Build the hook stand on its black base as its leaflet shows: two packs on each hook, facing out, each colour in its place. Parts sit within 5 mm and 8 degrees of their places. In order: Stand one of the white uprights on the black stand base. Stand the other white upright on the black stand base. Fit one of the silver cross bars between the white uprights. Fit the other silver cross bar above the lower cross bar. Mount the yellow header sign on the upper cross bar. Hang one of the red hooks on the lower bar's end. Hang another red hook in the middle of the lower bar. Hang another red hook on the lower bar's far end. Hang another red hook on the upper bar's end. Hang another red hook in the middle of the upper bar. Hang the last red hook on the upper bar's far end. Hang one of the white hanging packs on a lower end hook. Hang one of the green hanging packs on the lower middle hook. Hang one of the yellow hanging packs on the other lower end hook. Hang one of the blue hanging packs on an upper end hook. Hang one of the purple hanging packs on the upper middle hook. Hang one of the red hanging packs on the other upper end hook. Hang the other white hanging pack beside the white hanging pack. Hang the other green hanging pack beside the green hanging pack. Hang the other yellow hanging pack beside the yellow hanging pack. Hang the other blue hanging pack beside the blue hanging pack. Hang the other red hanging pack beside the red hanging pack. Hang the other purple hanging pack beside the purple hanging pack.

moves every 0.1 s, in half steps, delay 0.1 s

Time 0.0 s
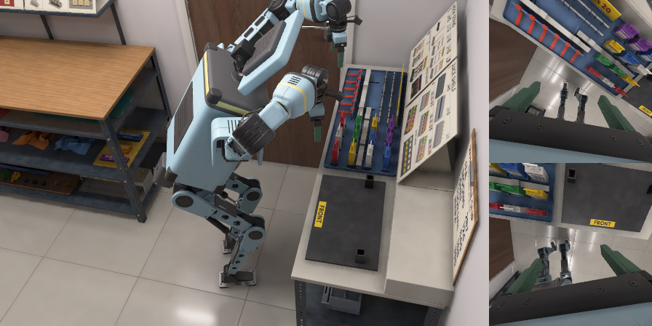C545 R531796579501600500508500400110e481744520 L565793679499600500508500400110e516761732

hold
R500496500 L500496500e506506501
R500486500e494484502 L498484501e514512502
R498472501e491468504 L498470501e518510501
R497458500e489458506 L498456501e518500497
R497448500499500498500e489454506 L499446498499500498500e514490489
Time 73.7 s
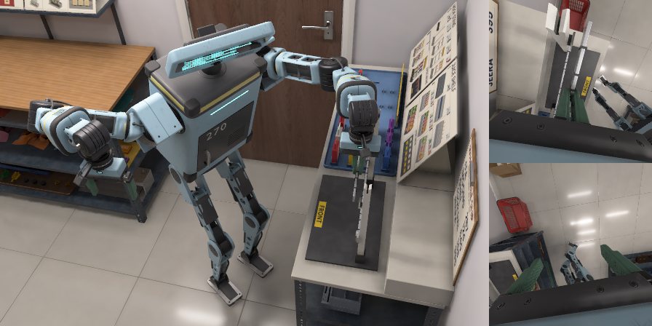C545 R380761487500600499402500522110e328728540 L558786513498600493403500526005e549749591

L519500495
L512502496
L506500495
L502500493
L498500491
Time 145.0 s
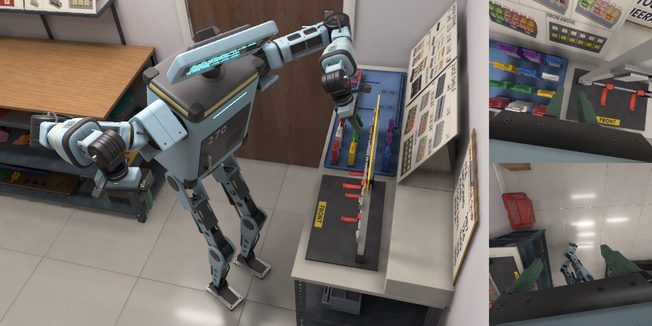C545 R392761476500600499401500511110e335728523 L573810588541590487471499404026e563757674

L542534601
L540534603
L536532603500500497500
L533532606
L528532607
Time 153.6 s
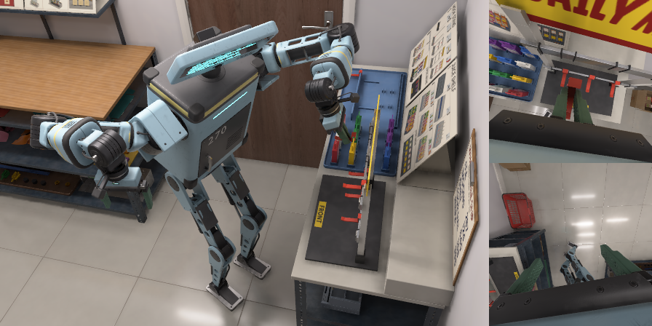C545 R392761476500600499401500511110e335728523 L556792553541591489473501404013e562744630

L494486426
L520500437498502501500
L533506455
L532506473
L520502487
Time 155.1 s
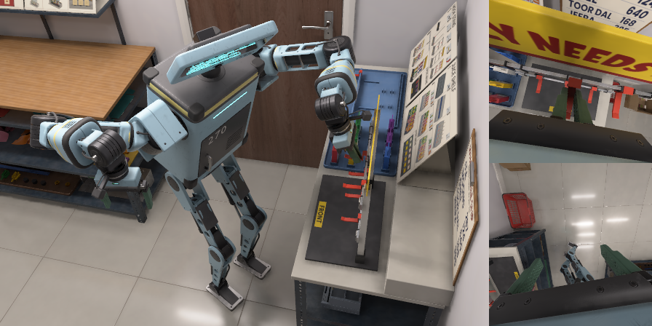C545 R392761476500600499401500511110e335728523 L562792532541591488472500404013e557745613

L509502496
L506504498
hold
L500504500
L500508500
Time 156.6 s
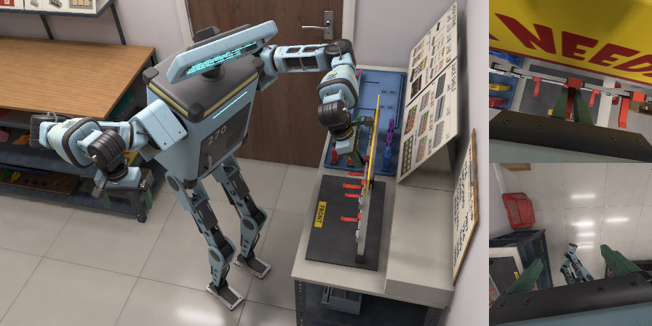C545 R392761476500600499401500511110e335728523 L564797532541590488472500404013e557748613

hold
hold
L500504500500500500513
hold
hold
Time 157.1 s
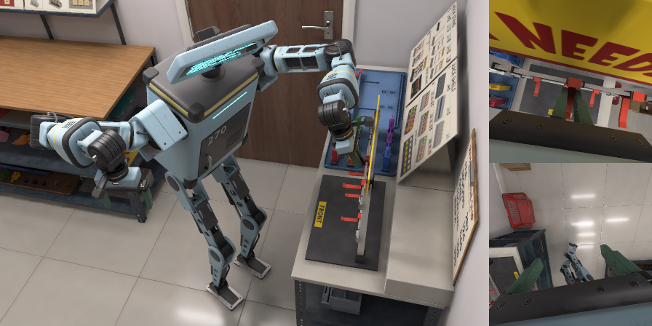C545 R392761476500600499401500511110e335728523 L564797532541590489472501404013e557748613

hold
L500498500
hold
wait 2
L488476504e494480499
L473452508e490466500
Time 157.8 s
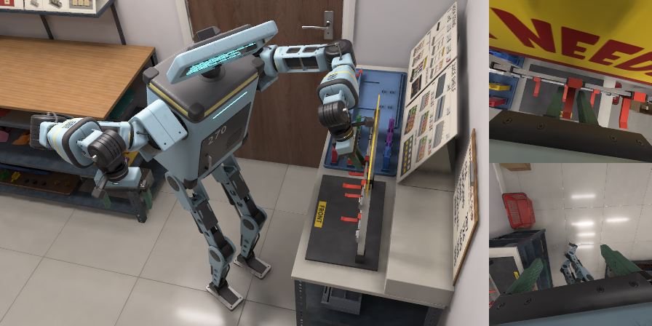C545 R392761476500600499401500511110e335728523 L564797532541590489472501404026e557748613

L454446512
L443462518
L446478528
L457490540
L489504558
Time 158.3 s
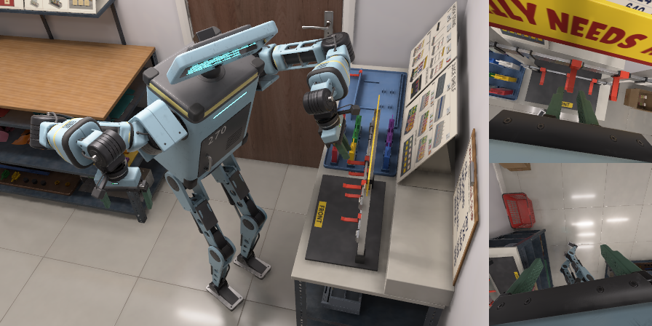C545 R392761476500600499401500511110e335728523 L554787535541590488472501404026e556741614

L522514576e529502571
L543520590
L551520597
L553522596
L554524597e519526611
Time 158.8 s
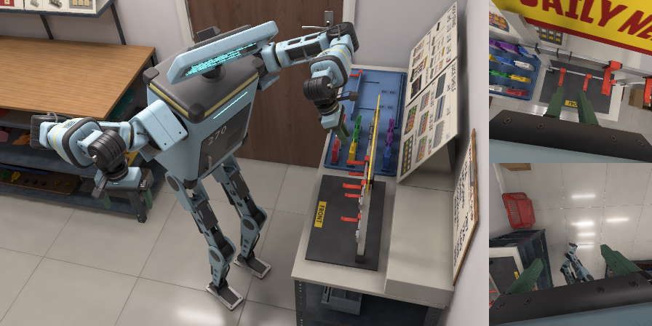C545 R392761476500600499401500511110e335728523 L557790557541591488472500404026e563743634

L551526600e510526613
L548524599e502528612
L548526599502500499500e494532615
L548524599
L545528602
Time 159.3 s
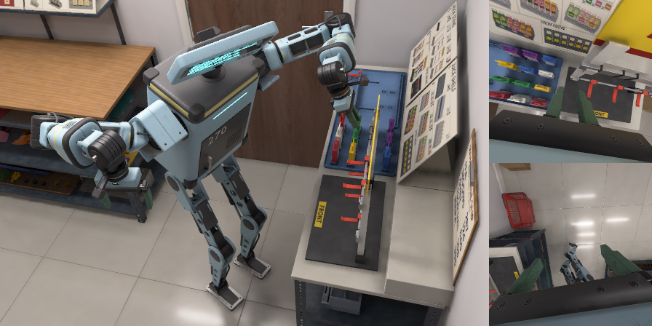C545 R392762476500600499401500511110e335728523 L568796581540591488472500404026e564751665

L542530601
L539528601
L537530602
L537532605
L534532605
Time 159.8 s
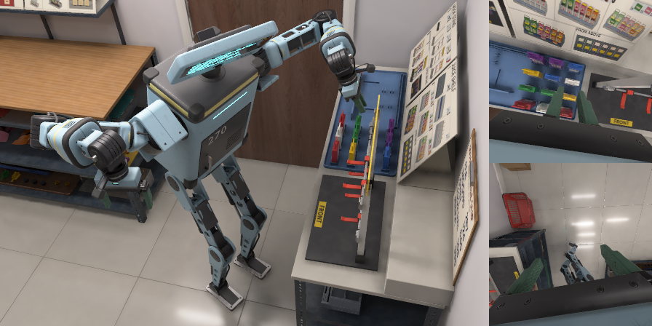C545 R392761476500600499401500511110e335728523 L580805611541591488471500404026e554763694

L531534604
L529536604502500499500
Re500500500 L526536603e420538566
L523536606
L520536605
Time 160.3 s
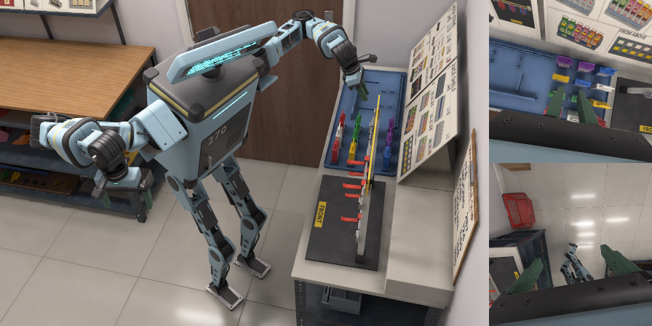C545 R392761476500600499401500511110e335728523 L587813636541591488471500404026e534773715

L518536607
L514534608e422524536
L511534607499500498500e423528528
L510536606e431518522
L507538608e439514516
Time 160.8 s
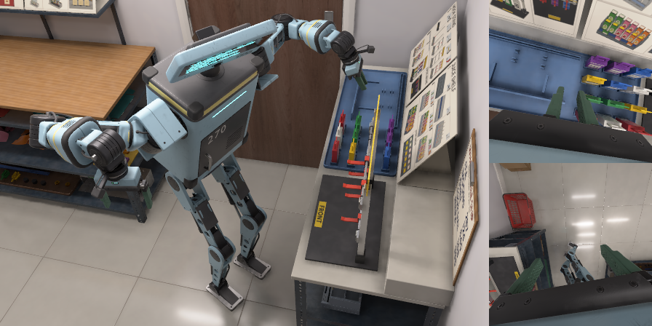C545 R392761476500600499401500511110e335728523 L592823668541590487471499404026e512780726

L508528607e441512515
L504538608e452512509
L503532606502502499500e453512508
L499534608e461512505
L498534610e467512503
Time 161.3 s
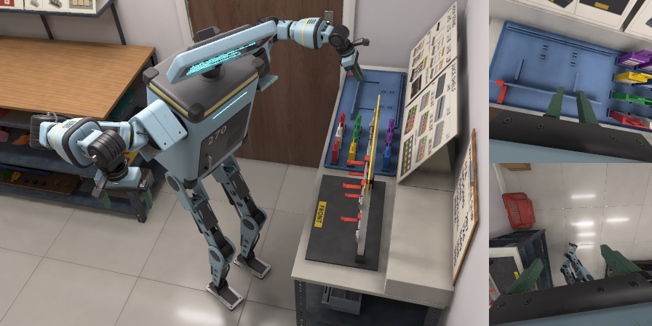C545 R392761476500600499401500511110e335728523 L593833696542590487470500405026e498784729

L497534608e476512501
L497532605499500498500e484514499
L497534605e496514498
L495536606e502516496
L498534600
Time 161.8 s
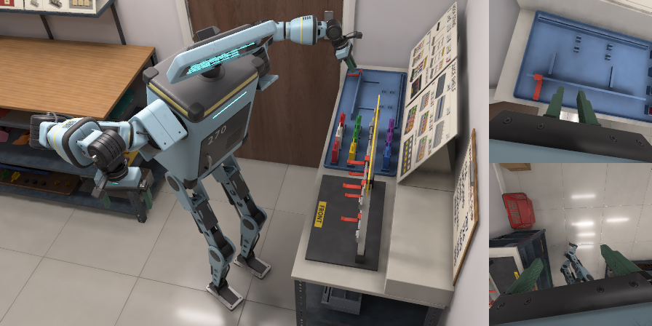C545 R392761476500600499401500511110e335728523 L592841723542590486470499405026e492787729

L505542576
L515550549
L520550523
L518540507
L510522500
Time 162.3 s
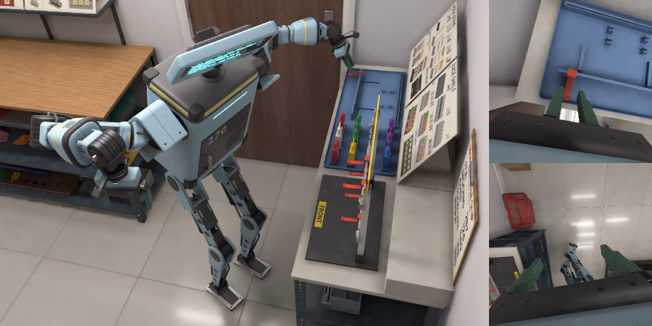C545 R392761476500600499401500511110e335728523 L594855743542590486470499405026e499792727

hold
hold
hold
L509518496
L517534492
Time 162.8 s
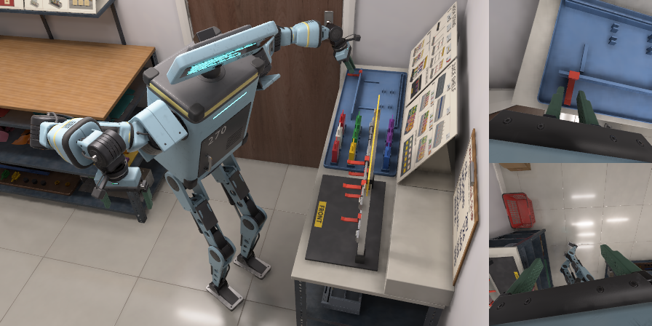C545 R392761476500600499401500511110e335728523 L595857743542590486470500405026e500793727

L521536491
L516530495
L509518498
hold
hold
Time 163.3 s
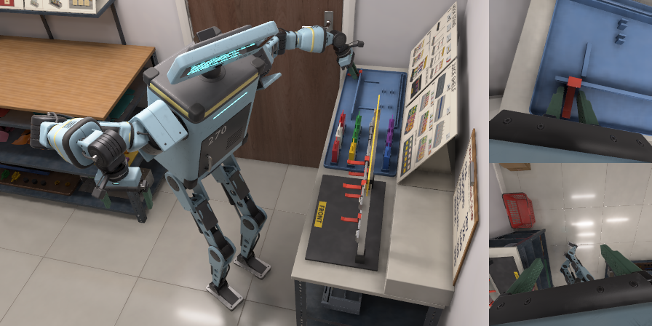C545 R392761476500600499401500511110e335728523 L599865742542590486470500405026e506796724

L500500500500500500474
hold
hold
hold
hold
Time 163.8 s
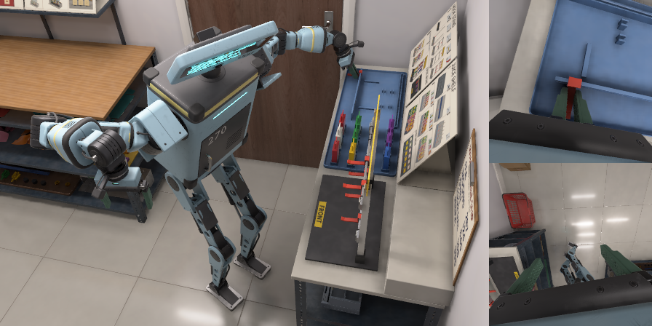C545 R392761476500600499401500511110e335728523 L599865742542590486470500405013e506796724

hold
L499472498
L499444496
L498430484e482474513
L496430465e477478513
L493440438
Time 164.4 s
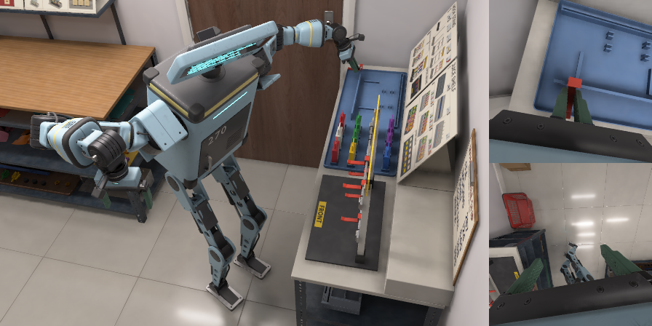C545 R392761476500600499401500511110e335728523 L599855741542590486470500405013e503792726

L492456413
L491464399501500502500
L490466394e486486505
L490468397498500501500e497492502
L490466397e506492501
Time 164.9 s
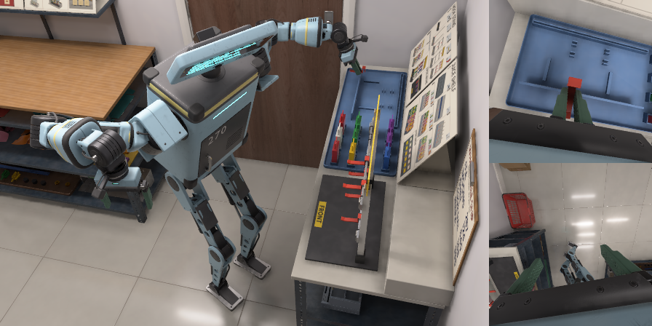C545 R392761476500600499401500511110e335728523 L596842715542590487470501405013e497786729

L490466397e513486500
L490466394500498500500e523488497
L490466394e529490495
L490464394e540488493
L488464398e547486489
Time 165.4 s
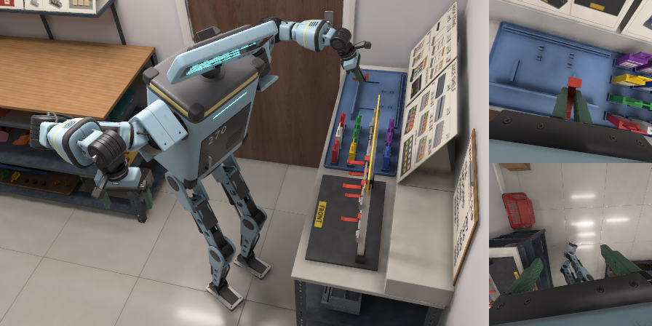C545 R392762476500600499401500511110e335728523 L594832687542590488471500404013e502783729

L488462398e550488487
L487466397500500503500e561488481
L489464396e571486474
L489458396
L487462397
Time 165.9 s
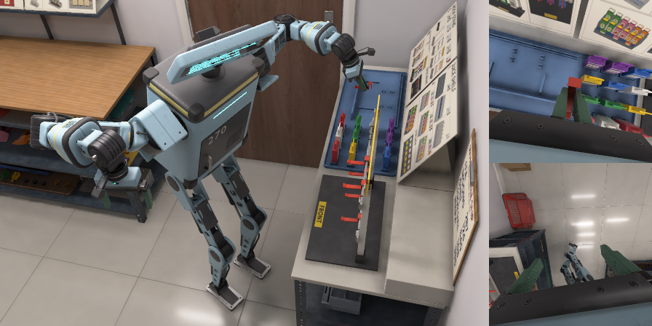C545 R392761476500600499401500511110e335728523 L591822659541590488471500404013e517780724

L485460398
L481460399
L475460398
L473462398501500502500
L468464399
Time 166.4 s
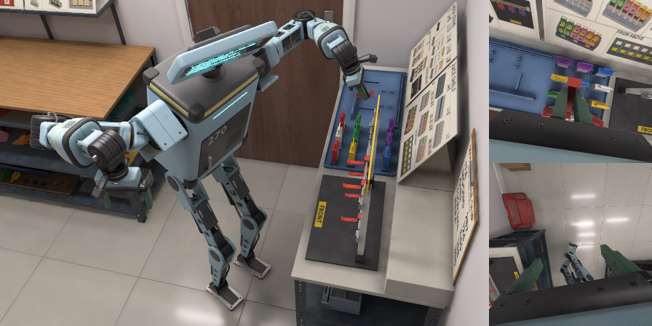C545 R392761476500600499401500511110e335728523 L586811632541591488472501404013e538772713

L467464400
L463464402e563456417
L459466403e555452413
L457466404e547452407
L453468405e540454404
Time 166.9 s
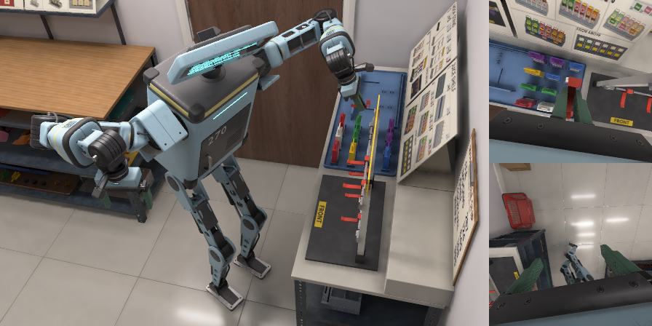C545 R392761476500600499401500511110e335728523 L577802606541591490472501404013e556760690

L451466406e531452399
L451468406
L449468406497500500500
L447470407
L455472414
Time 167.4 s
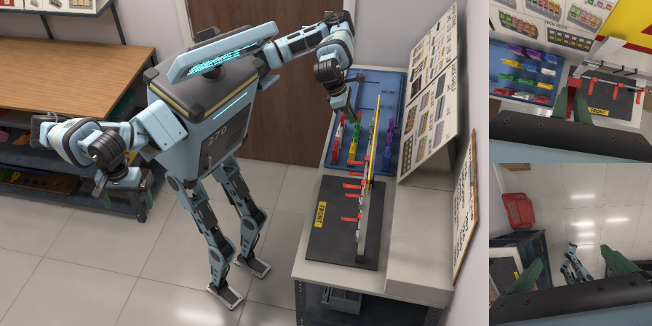C545 R392761476500600499401500511110e335728523 L564793580541591489472501404013e564748662

L464476419e492466413
L491488429
L518496438
L532506456
L531504471
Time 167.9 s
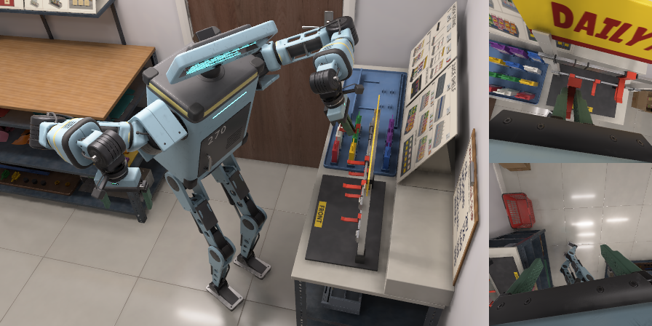C545 R392762476500600499401500511110e335728523 L561789562541591490472501404013e563742640

L519504488
hold
hold
L500500500
L502500499
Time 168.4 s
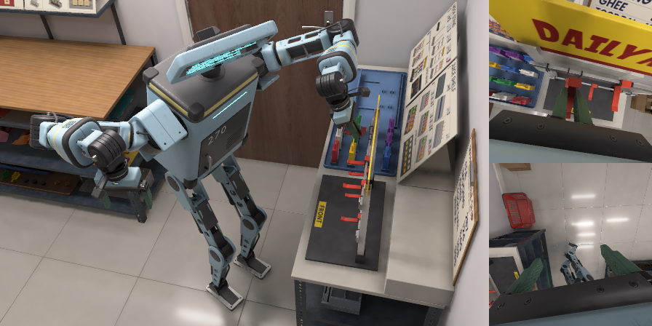C545 R392761476500600499401500511110e335728523 L565790558541590489472501404013e563744638

L510506497
L516510495
L519512495
L518508497498502501500
L515506496
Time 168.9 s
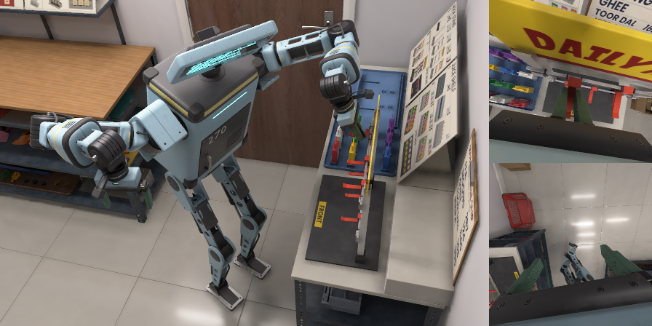C545 R392761476500600499401500511110e335728523 L569792557541591489472501404013e564745638

L512502496
L509502496
L506502498
hold
L501502502
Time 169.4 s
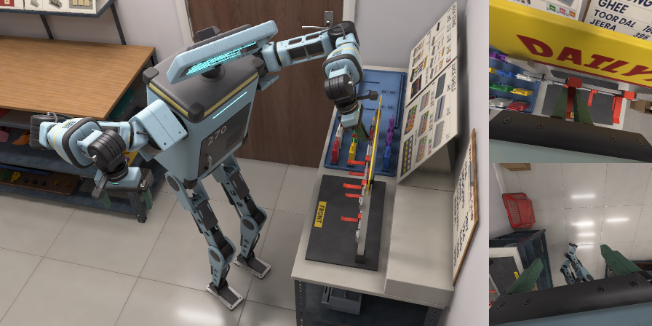C545 R392761476500600499401500511110e335728523 L571793557541591488471500404013e564746638

L500508500
L500512500
L500514500
L498516501
L498516501
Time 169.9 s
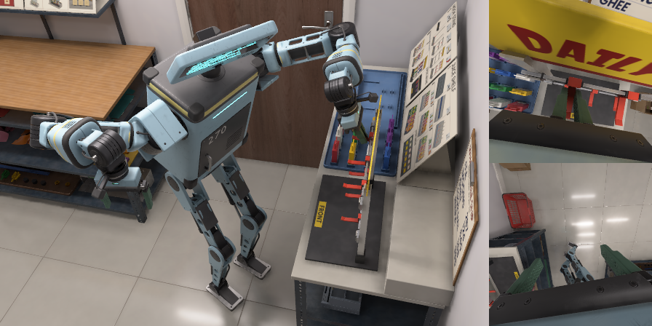C545 R392761476500600499401500511110e335728523 L571795557541591488471500404013e565747638

L498514501
L500508500
hold
hold
hold
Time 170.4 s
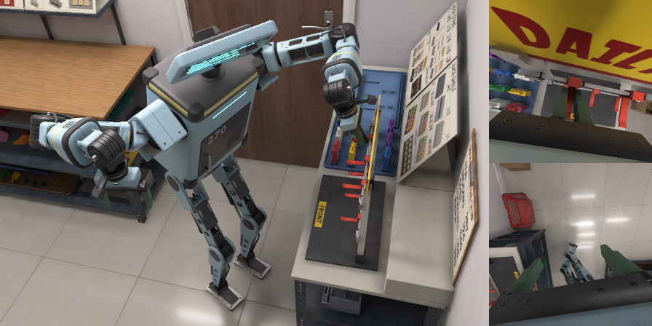C545 R392761476500600499401500511110e335728523 L571797557541590488471500404013e565748638

L500504500500500500513
hold
hold
hold
hold
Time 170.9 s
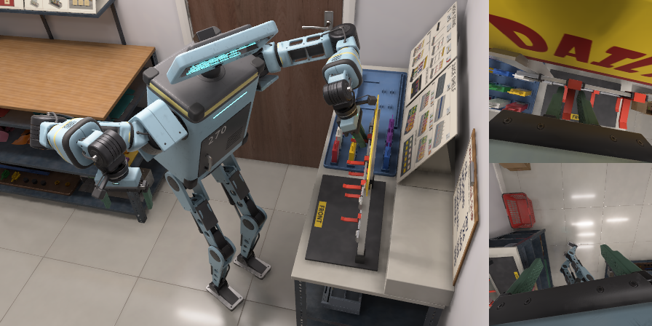C545 R392762476500600499401500511110e335728523 L571798557541590488471500404026e565748638

hold
hold
hold
hold
hold
L490478503
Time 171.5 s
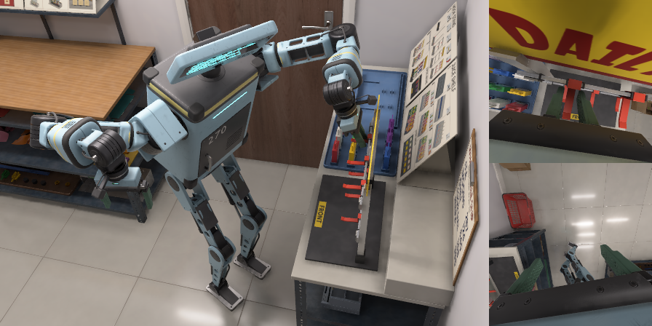C545 R392761476500600499401500511110e335728523 L571797557541590488471500404026e565748638

L476456508e492472499
L461450512502500499500e489464498
L449460516
L446474521
L452488529500500500540
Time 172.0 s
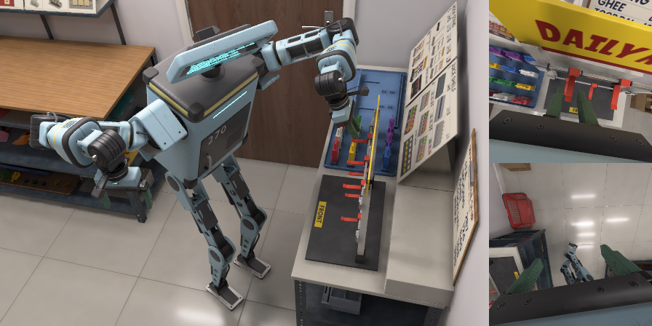C545 R392761476500600499401500511110e335728523 L563788559542590488471501404026e563742639

L477502543500500500540
L507510555500500500539
L535520569
L548524579500502500500e507530595
L554528584e500532606
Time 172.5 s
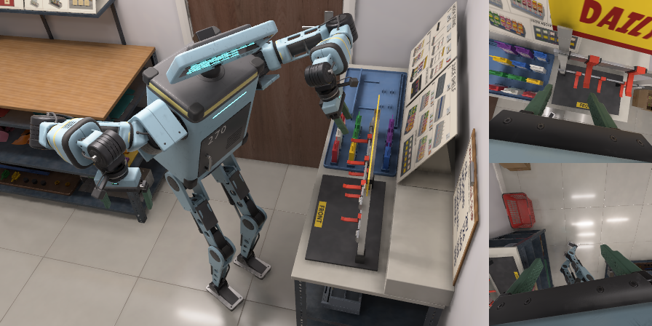C545 R392762476500600499401500511110e335728523 L560789572542590488471501404070e564744650

L554528584500502500500e493536606
L554528587500502500500e485542609
L553530586500502500500e477542603
L554530587499502498500
L551530587500502497500
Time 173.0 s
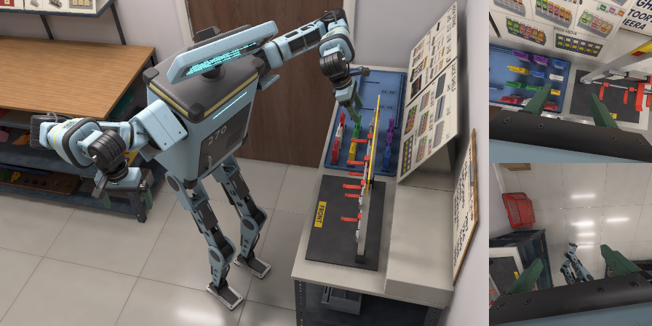C545 R392762476500600499401500511110e335728523 L574797595541590486469500405070e561754678

L547534588500502497500
L545534589500504497500
L541536590500504497500
L536538591499504496500
L535540592499504496500
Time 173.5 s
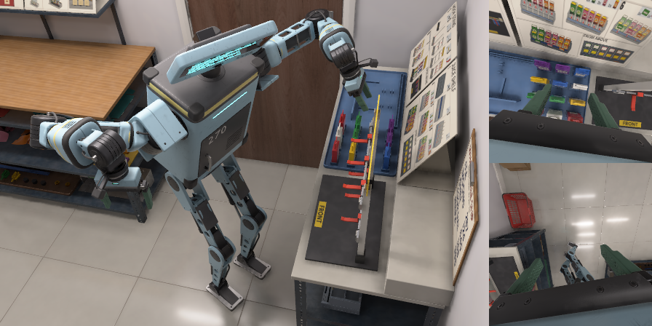C545 R392761476500600499401500511110e335728523 L586806619543589484465500406070e548766702

L533538590499504496500e430536563
L529534584499504496500e434534552
L525532576499504496500e441530542
L520520555499504496500e456518528
L513516538
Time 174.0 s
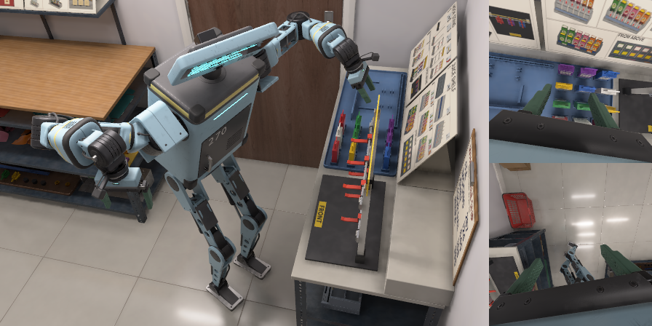C545 R392761476500600499401500511110e335729523 L593815642545587481461500408070e530775718

L506510518
L502504506
hold
hold
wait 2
B499497501
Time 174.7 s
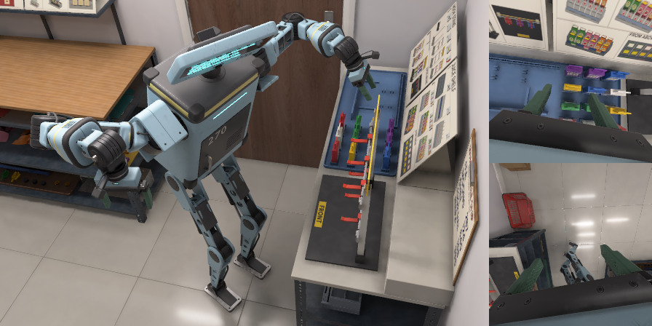C545 R392761476500600499401500511110e335728523 L595818647546587480460500408070e526776720

B498492502
B496486504
B494480506
B493475507
B492471508
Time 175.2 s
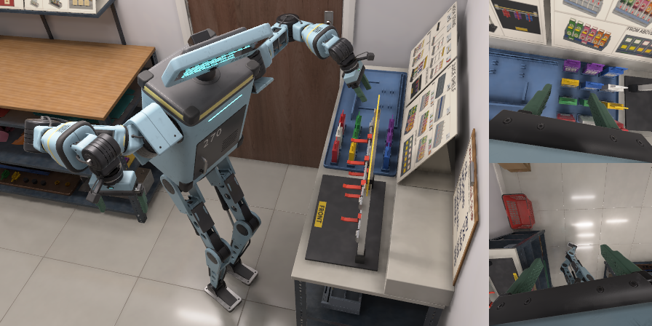C545 R388761472500600499400500510110e331728519 L589818645546587481462500408070e520776718

B491468509
B490466510
B490465510
B490464511
B490465511
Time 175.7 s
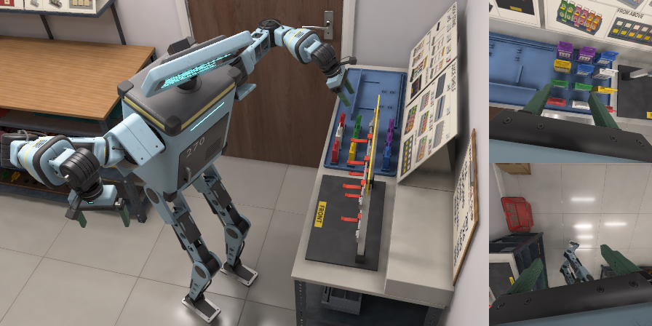C545 R377761460500600499400500506110e319728505 L571818641547587483465500406070e501776711

B490466510
B491469508
B492472508
B493476507
B495481506
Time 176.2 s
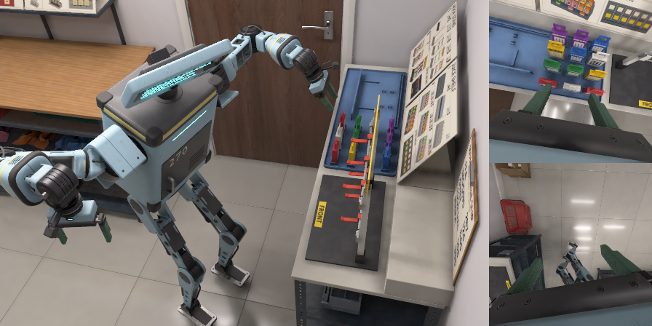C545 R367762448500600499400500503110e308728491 L555818636547587484468500405070e482776703

B496487504
B498493502
hold
hold
hold
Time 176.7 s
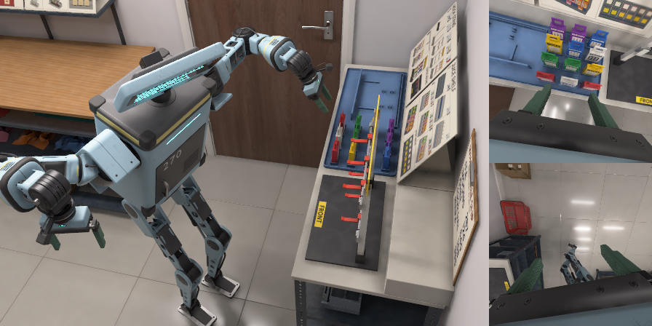C545 R365761445500600499400500502110e304728486 L551818634548587485469500405070e475776701

hold
hold
L503520498
L508544497
L512562496
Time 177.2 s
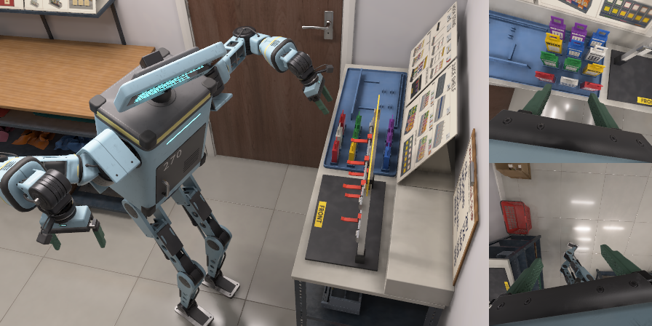C545 R365761445500600499400500502110e304728486 L551819634547587485469500405070e475776701

L512568493
L511570492
L511564494
L509550496e517502492
L505534496e514502495
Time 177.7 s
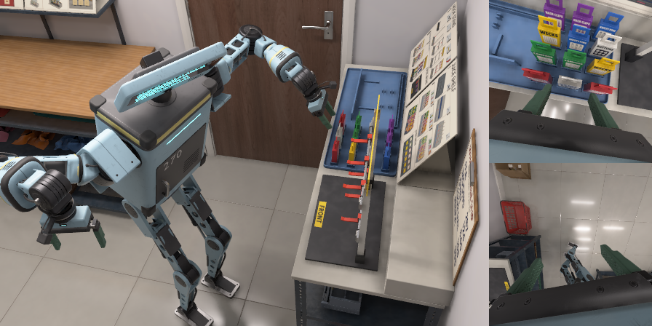C545 R365761445500600499400500502110e304728486 L554837632547587485469500405070e480774699

L502518499e506502498
Le503500500
L500502500
hold
hold
hold
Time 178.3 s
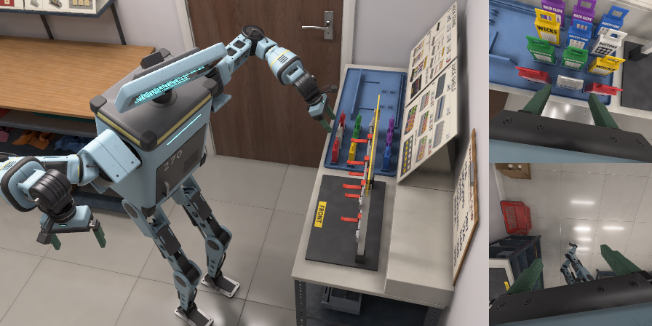C545 R365761445500600499400500502110e304729486 L555841632547587485469500405070e481775698

hold
L501498502
hold
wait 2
L509518498
L518534494498502501500
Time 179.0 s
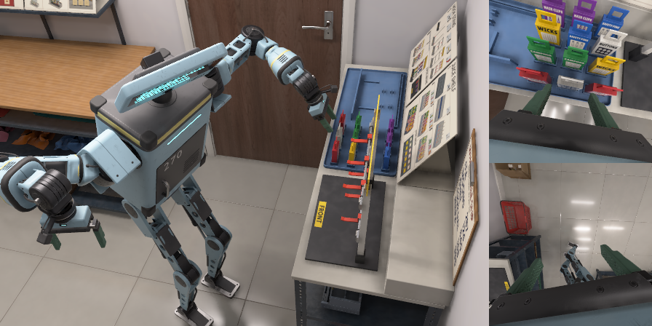C545 R365761445500600499400500502110e304729486 L555841632548587485470500405070e481775698

L522542493
L524540492
L520534493
L514526495
L508514497
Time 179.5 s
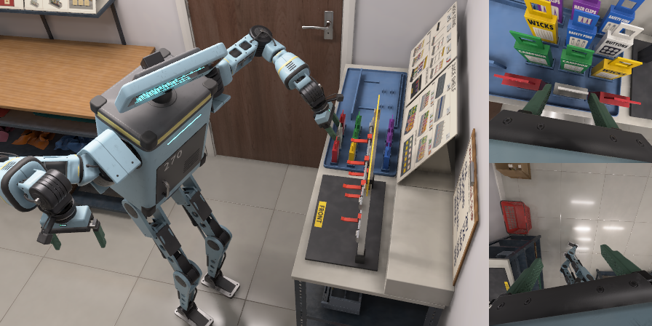C545 R365761445500600499400500502110e304729486 L560851631547587484469499405070e488774693

hold
hold
L500500500499500498496
hold
L498500501500500500496
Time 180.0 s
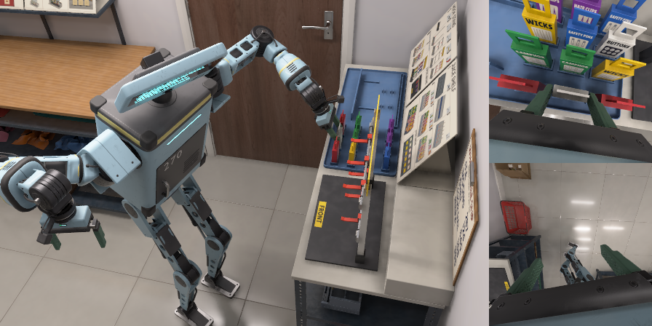C545 R365761445500600499400500502110e304729486 L561853630548586484469499405066e490774692

hold
L500500500500500500496
hold
L500500500500500500496
hold
L500500500500500500496
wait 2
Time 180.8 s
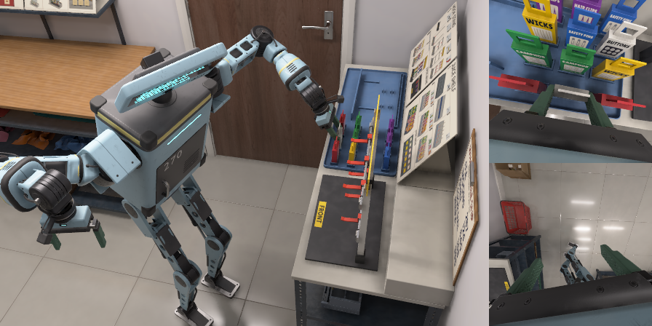C545 R365761445500600499400500502110e304729486 L561853630547587484469499405059e490774692

L500472500
L500440500
L498410501
L497398500e477504513
L498396494e485506506
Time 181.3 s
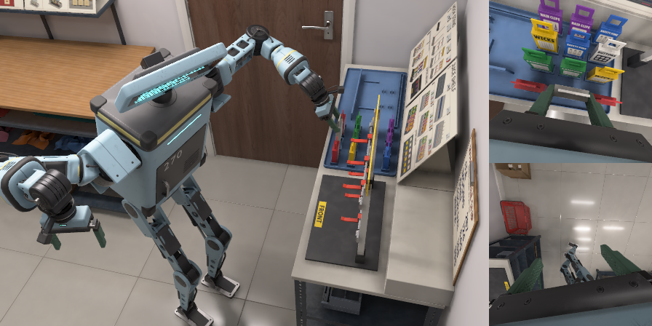C545 R365761445500600499400500502110e304729486 L561839630548586484469499405058e486773695

L498410484
L496438465
L490468444
L486484418
L483492398501498502500
